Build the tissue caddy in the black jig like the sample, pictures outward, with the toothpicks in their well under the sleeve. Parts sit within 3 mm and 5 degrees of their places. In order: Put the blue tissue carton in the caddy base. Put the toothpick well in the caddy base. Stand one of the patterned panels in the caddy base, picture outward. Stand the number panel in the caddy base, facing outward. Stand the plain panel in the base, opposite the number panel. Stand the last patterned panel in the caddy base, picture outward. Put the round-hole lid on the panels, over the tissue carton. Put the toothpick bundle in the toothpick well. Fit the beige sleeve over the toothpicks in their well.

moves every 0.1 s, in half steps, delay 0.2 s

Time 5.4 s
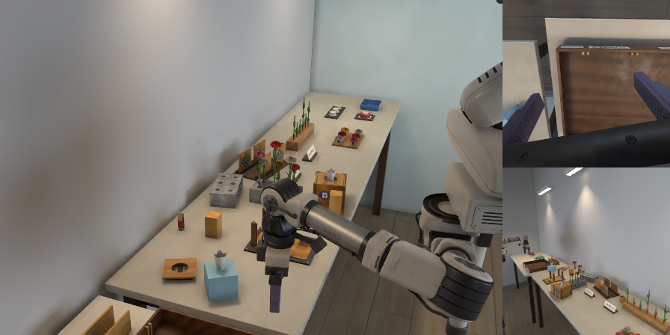C524 R519677479501600500487500401110e592633427

hold
R496502514500498500500
R488506534500496500500
R478512566500492500500
R468518592500486500500
R462522612500484500500
R457522620500484502500
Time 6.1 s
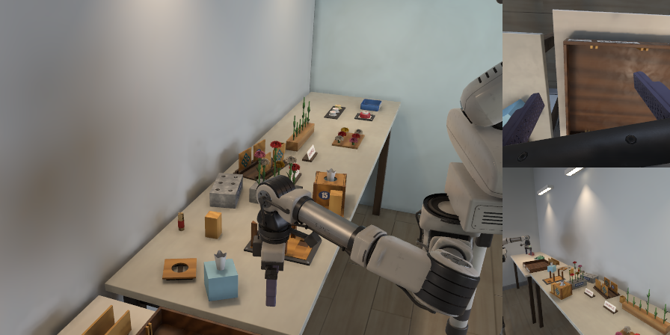C524 R516678488501600500491500400110e587632430

R457522624500484502500e400508566
R459522624500482500500e400520570
R457524626502482500500
R457524624502482502500
R457522624502484502500
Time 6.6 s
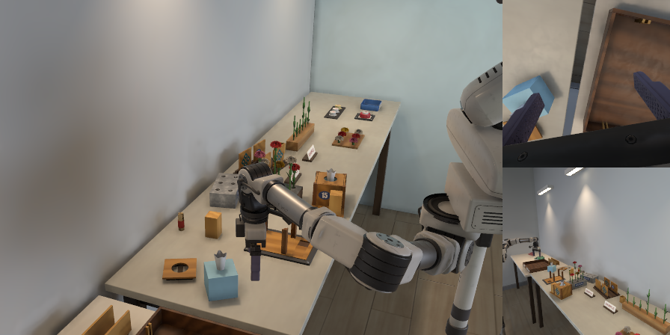C524 R506684518501600499506499400110e562632445

R457522624500484502500
R461530616500484500500
R466540602500486500500
R476546570502490502500
R486544536502494502500
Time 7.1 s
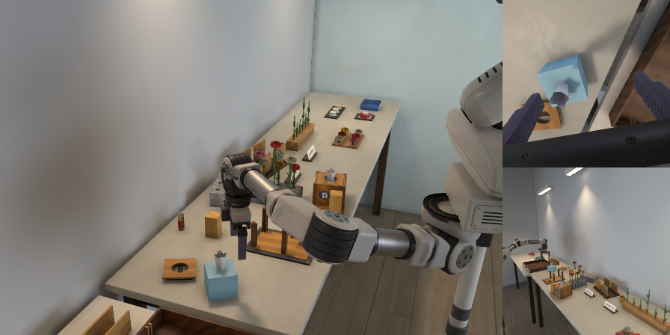C524 R496691548501600499521499402110e543634469

R494532510
hold
R500504500
hold
hold
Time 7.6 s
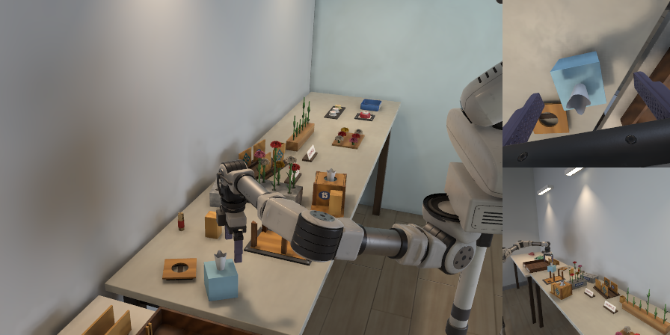C524 R493699555500600500524500403110e538638477

R486516502500502500496
R474534506
R462554512
R458560514500502500500
R466560510
R480554504
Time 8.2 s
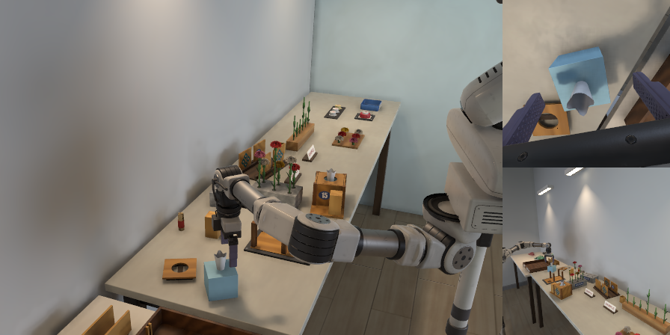C524 R489704557500600500524500403106e536642479

R492552502
R498550500
R500544500
R500538500
R500522500
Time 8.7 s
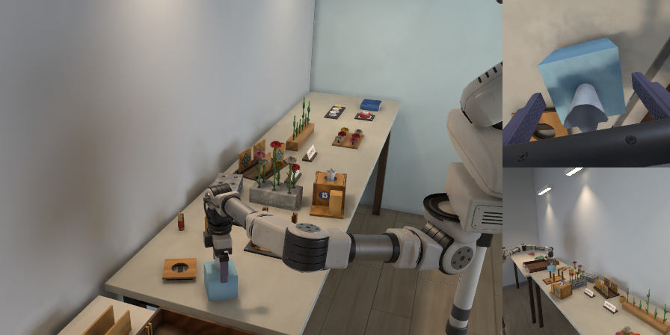C524 R484718558500600500523500403106e533650483

hold
hold
R500500500500502500497
hold
hold
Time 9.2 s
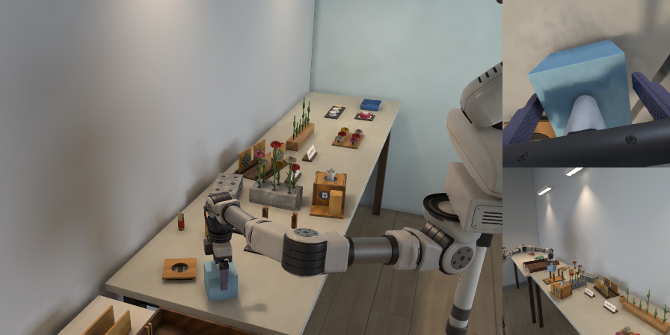C524 R484723558500600500523500403106e533652483

R500500500498500500497
hold
R500500500500498500497
hold
R500500500500500500497
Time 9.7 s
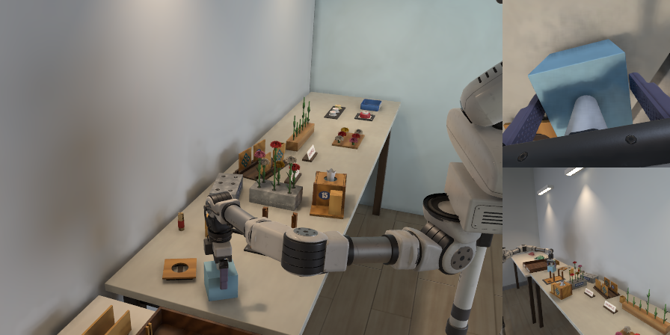C524 R484723558500600499522499402097e532652483

hold
R500500500500500500497
hold
R500500500500500500497
hold
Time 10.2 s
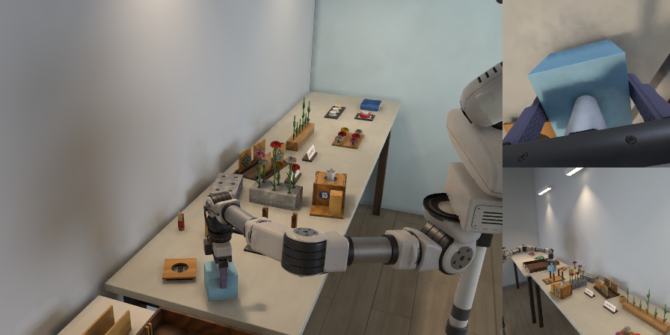C524 R484723558500600500522500403091e532652483

R500500500500500500497
hold
R500500500500500500497
hold
R500500500500500500497
hold
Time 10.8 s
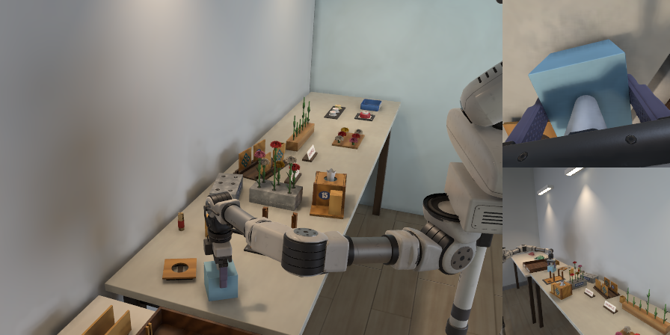C524 R484723558500600500522500403084e532652483

R500500500500500500497
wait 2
R500478500
R502452502
R508420514500494500500
R520404530500488500500
R536408556500476500500
R550424578500466500500
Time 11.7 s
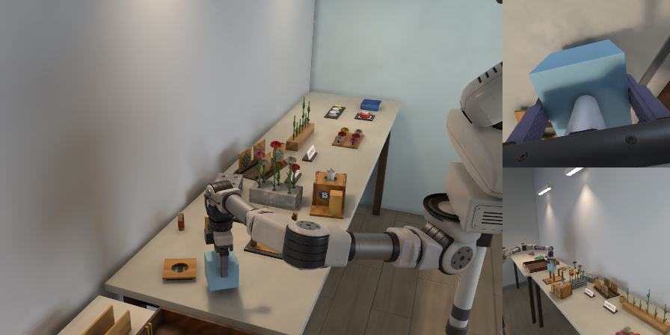C524 R485713560500600500525500403083e533648483

R562448598500458500500
R566464606502454500500
R570474608502454500500
R568474606500454500500
R570474608500454500500e508470588
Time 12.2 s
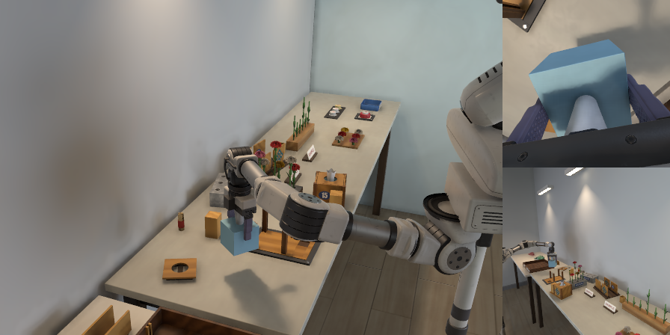C524 R498697581500600500555500416083e533637496

R568474608502452500500
R570474608502452500500e512488590
R568478606502452500500e508510592
R564490598500458500500e512514588
R552506582500464500500
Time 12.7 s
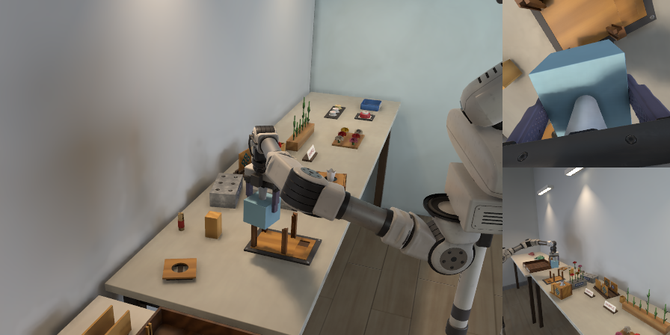C524 R515691608500600500583500445083e534632517

R534522552500476500500
R516532524502488500500
R502524506
R500510500
hold
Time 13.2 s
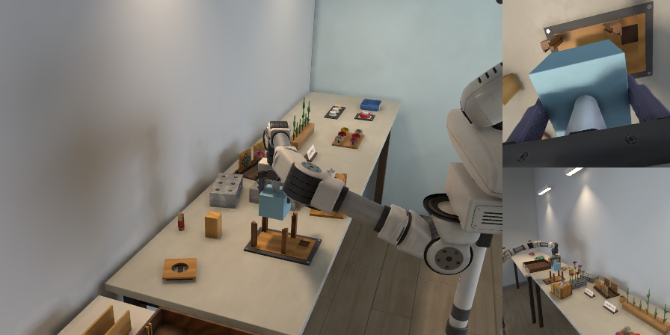C524 R525695623500600500594500465083e536635533

hold
hold
R500518496498502498500
R502538492498504498500
R502558492
R500564496
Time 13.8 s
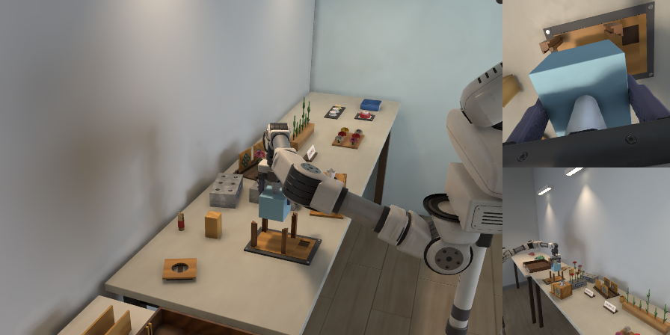C524 R525696623500600500593500464083e536636533

R500570500
R498570500
R500560500
R500548500
R500536500
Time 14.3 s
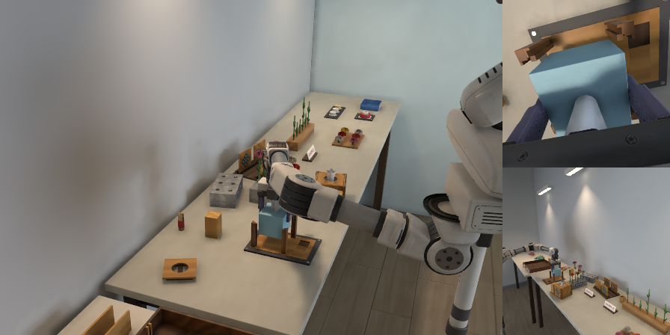C524 R525712622501600499593499463083e534644533

R500528500
R500516500
R500506500
hold
hold
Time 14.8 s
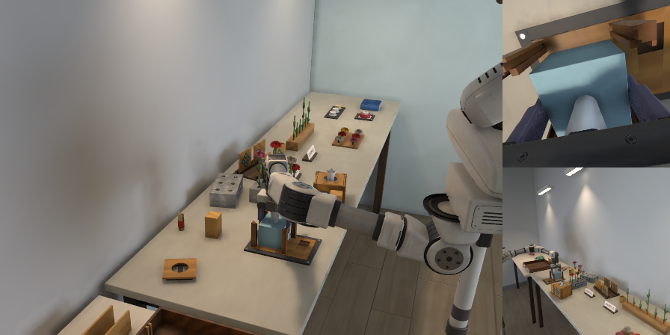C524 R525721622501600499593499463084e533648533

R500500500498500500515
hold
hold
hold
hold
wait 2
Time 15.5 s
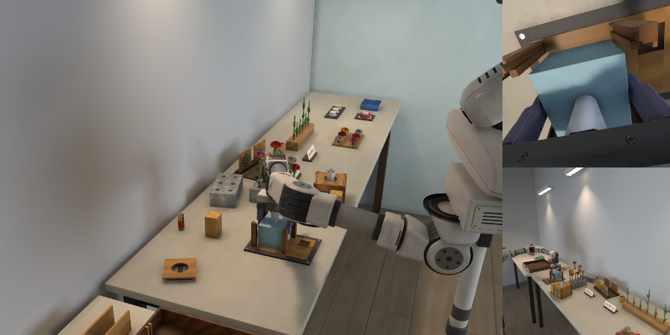C524 R525721622501600499593499463097e533648534

hold
R500478500
R500452500
R500418500
R500396500
R500378500
R502372500
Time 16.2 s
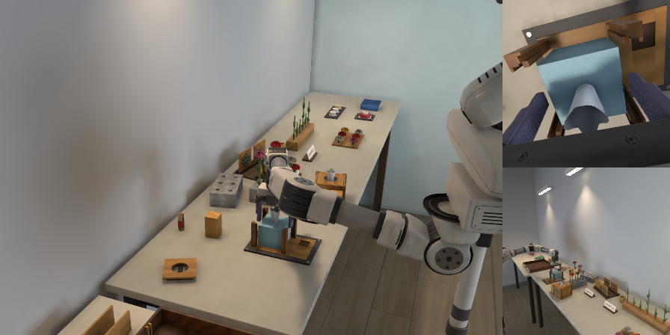C524 R525713622501600498593499463098e534644533

R502372500500500500500
R502372500
R500380500
R502392500
R500420500
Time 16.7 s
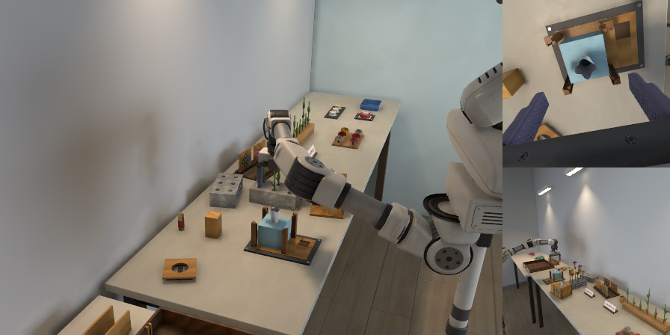C524 R525681622500600499593499463098e538630533

R500446500500500500500
R500474500
hold
hold
hold
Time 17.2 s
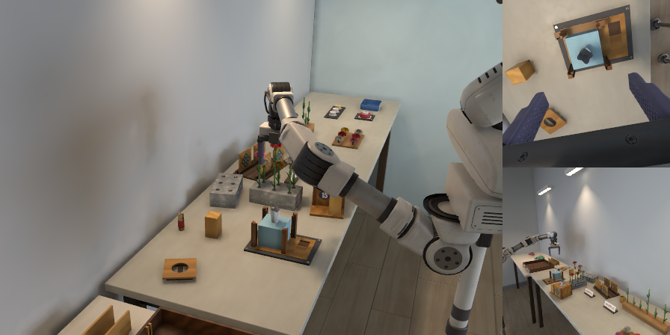C524 R525663622500600499593499463098e542623536

hold
B500498500
B500495499
B501492498
B501489498
B501487498
B501485497
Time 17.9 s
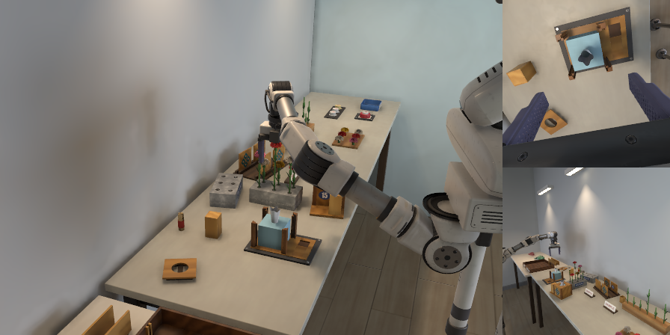C524 R525663624500600499593499463098e543623538

B502482496
B502479496
B502477496
B502475495
B503472495
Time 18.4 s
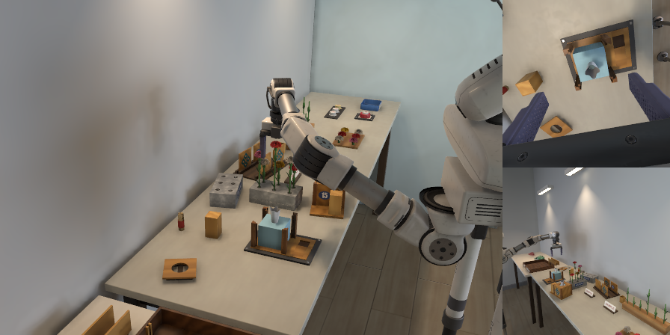C524 R527663634500600499593499462098e543623547

B503470495
B503468494
B503466493
B503464493
B503462493
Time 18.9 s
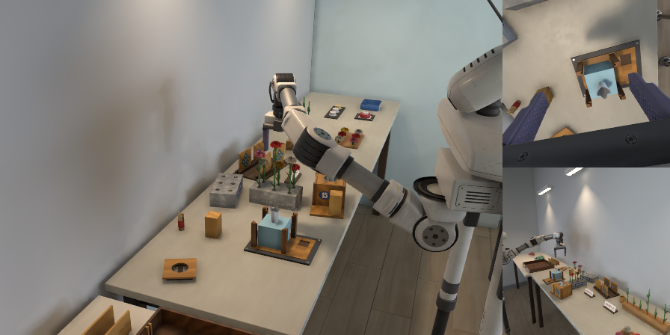C524 R530663651500600499592499460098e545623564

B503460493
B503459492
B504458492
B504456492
B504455492
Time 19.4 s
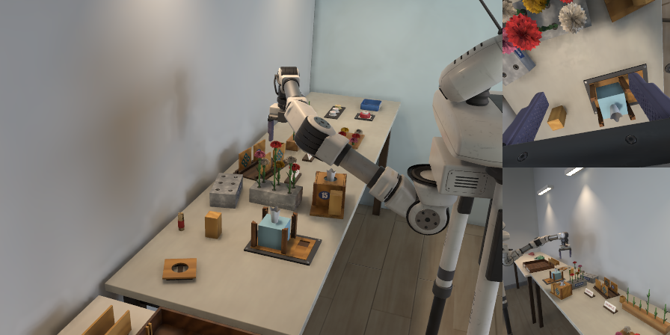C524 R534663674500600499591499458098e547623587

B504454491
B504453491
B504452491
B504451491
B504450490
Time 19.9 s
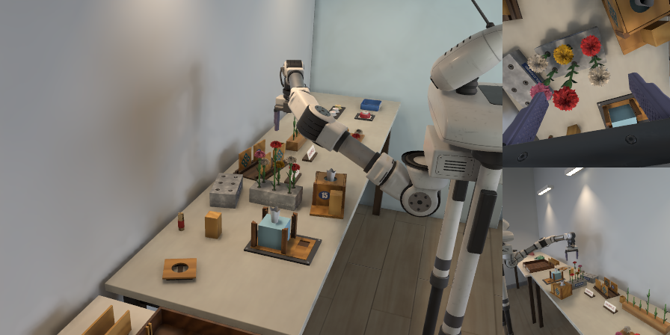C524 R541663701500600499589499455098e551623613

B504450490
B504450491
B504450491
B504450491
B504451490
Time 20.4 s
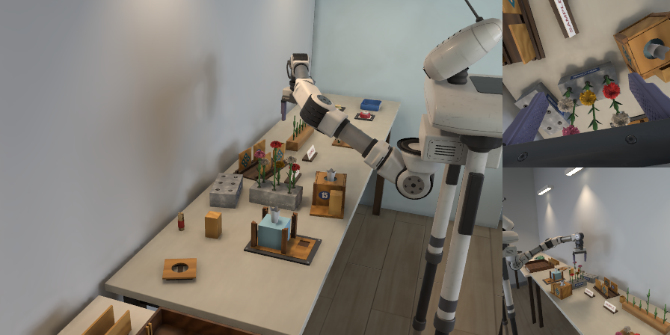C524 R548663730500600499588499452098e556623643

B504451491
B504451491
B504452491
B504453491
B504454491
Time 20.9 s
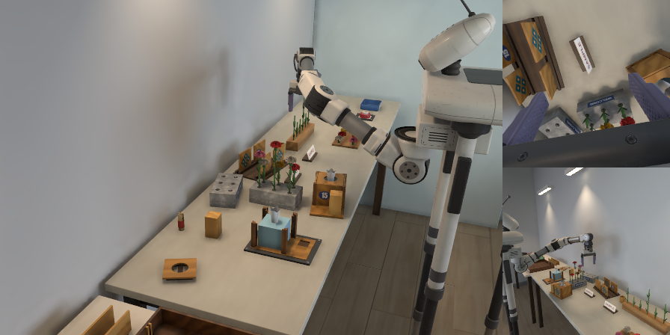C524 R557663759500600499586499450098e561623671

B504454492
B504455492
B504457492
B504459492
B503460492
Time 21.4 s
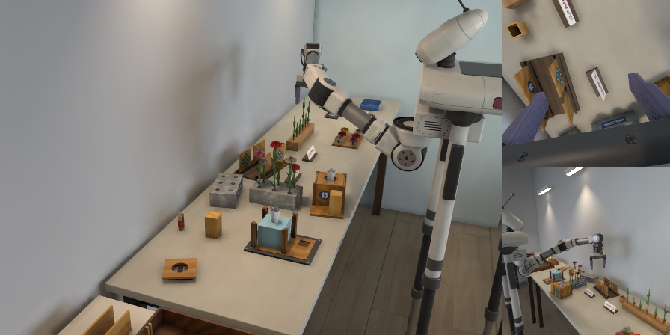C524 R566663786500600499585499447098e568623698

B503462493
B503464493
B503466493
B503467494
B503469494
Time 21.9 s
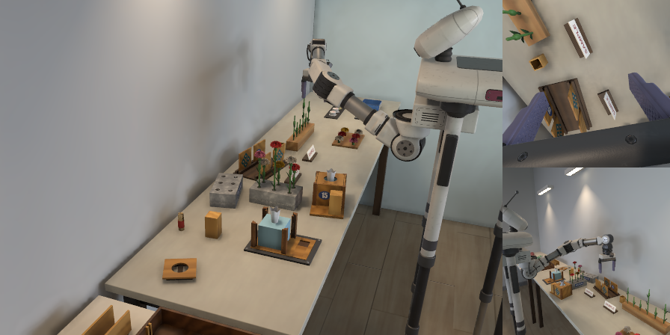C524 R574663809500600499583499445098e574623721

B503472495
B502475495
B502477496
B502479496
B502481496
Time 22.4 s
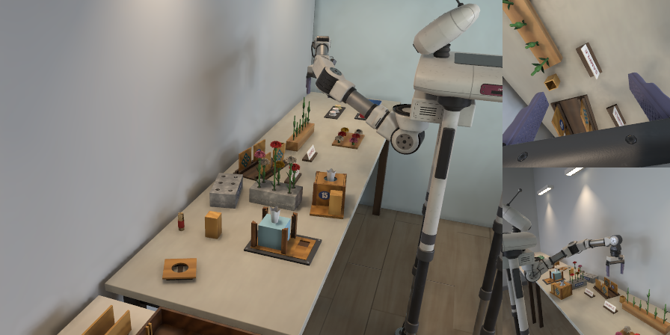C524 R581663826500600499582499443098e578623738

B501484497
B501487498
B501489498
B501492498
B500494499
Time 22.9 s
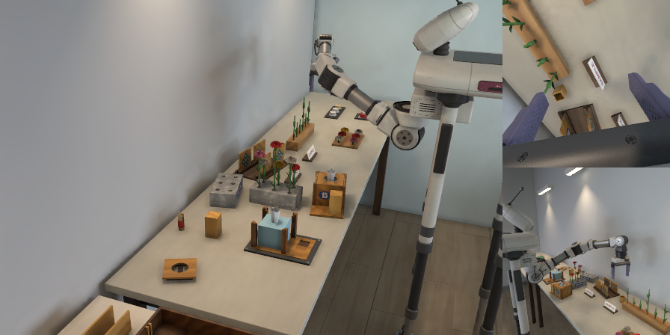C524 R585663836500600499582499442098e582623748

hold
hold
hold
hold
hold
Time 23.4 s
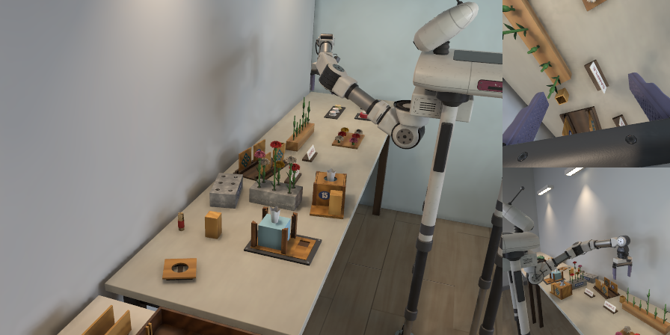C524 R586663839500600499581499442098e583623751

R486504496500512498477
R468508492498526496500
R446514486498542494500
R432520482498554490500
R420524478500564488500
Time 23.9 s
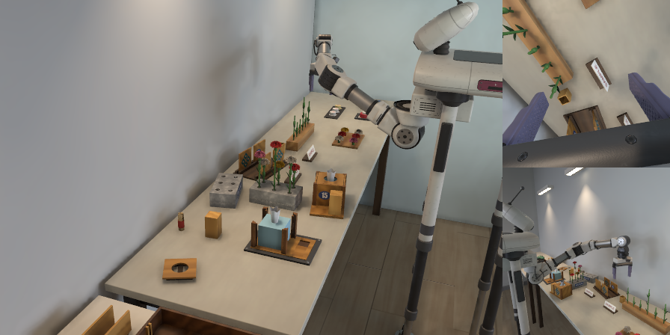C524 R583663838501600498576498436098e581624751

R416526476500568488500
R416532476502570488500
R416540476502570488500
R416550478504568488500
R418560478504566488500
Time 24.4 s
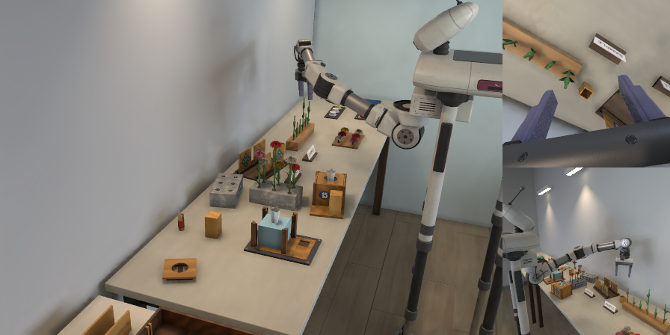C524 R565669833510599495532493406075e577632749

R428568480504558488500
R442570484504550490500
R456570488504538492500
R464570490504530496500
R472574492504524496500
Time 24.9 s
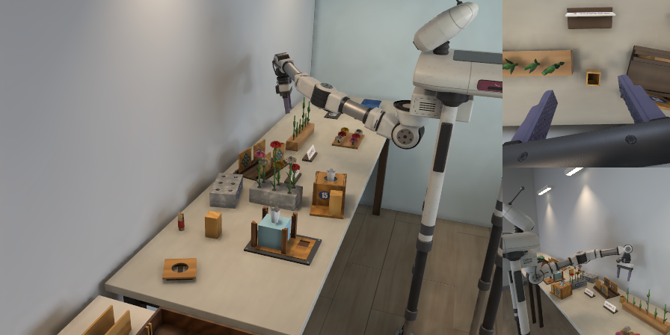C524 R546684827518598492479496402075e575643752

R478576494502518496500
R484578496502512498500
R488574498502508500500
R492562498500506500500
R498546500
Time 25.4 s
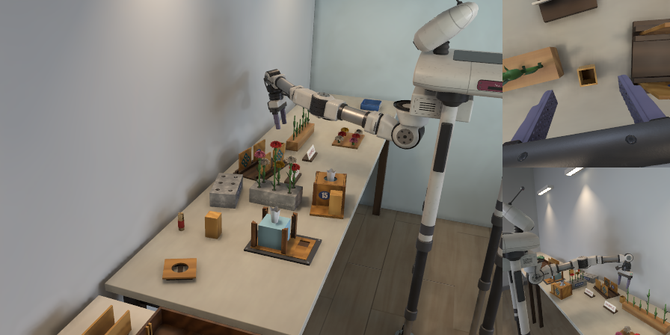C524 R539703826520598491460500408075e574653753

R500526502
hold
hold
hold
R502518504502500500479
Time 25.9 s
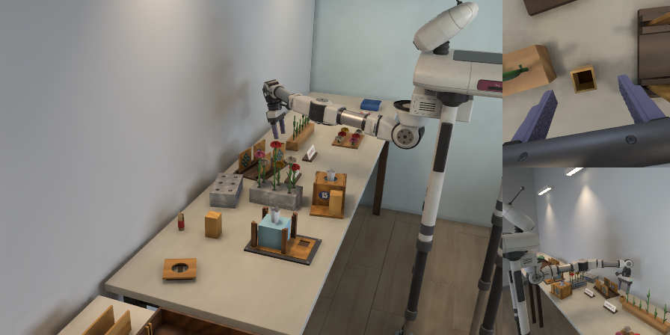C524 R538713825520598491458500409075e573658753

R502538506502502500500
R504554504
R506552502
R508548498
R508538496
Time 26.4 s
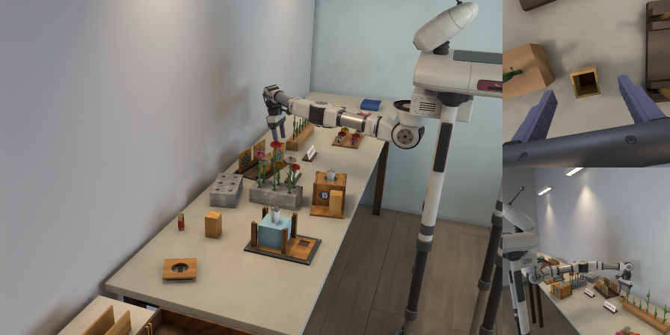C524 R539721826520598491457501410072e573661753

R506524498
hold
hold
hold
R500500500500500500460
R500500500500500500460
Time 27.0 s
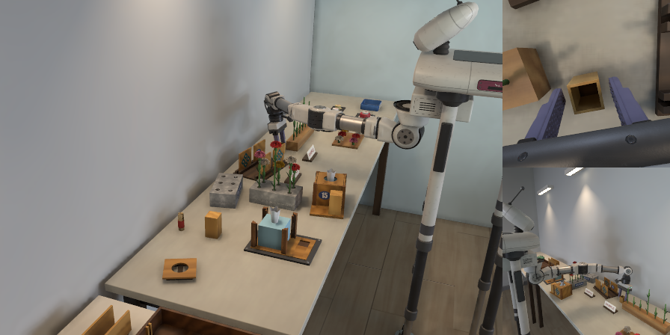C524 R540727826520598491457501410054e572665752

R500500500500500500460
hold
R500500500500500500460
R500500500500500500466
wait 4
R500478500
R500454498
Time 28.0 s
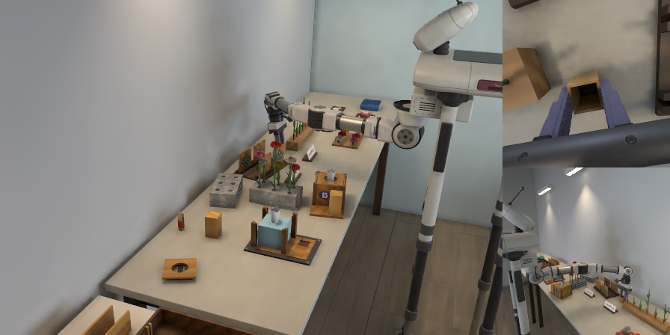C524 R540727826520598491457501410033e572665752

R500430496500498500500
R502424490498496500500
R504420482498492502500
R508424472498488502500
R510428460498484502500
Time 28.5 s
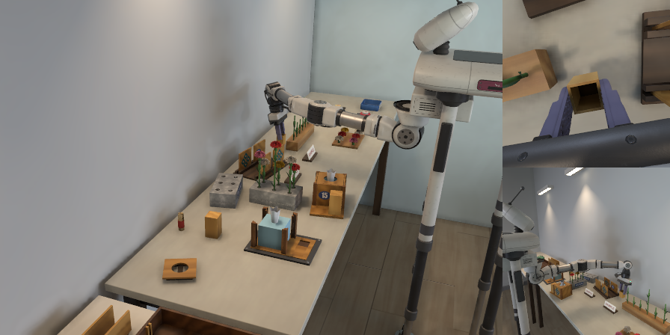C524 R540714824519598491459500409033e571659750

R514432448496478504500
R520440426496468506500
R524446404496456508500
R529462386494448508500
R531478378494446508500e487464358
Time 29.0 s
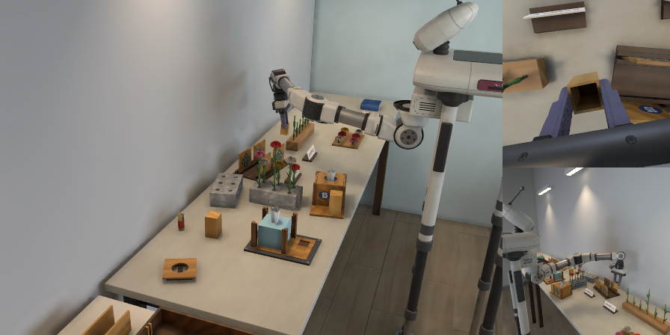C524 R544697811516598492478496402033e565649734

R533490374494444508500
R533492372496444510500
R533494374496444510500
R531494374498442508500
R529494374498442508500
